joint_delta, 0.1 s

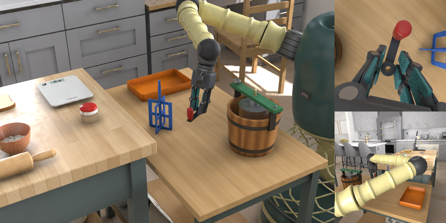R joints 115 47 77 121 94 75 50, 664 -107 112, 27 11 -96, 41 -91 1, 27. Torso joints 404. Camera 1530 1201 1010, -42 -76 -50, -87 50 -2

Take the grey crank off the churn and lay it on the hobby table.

R482503470517442476587491
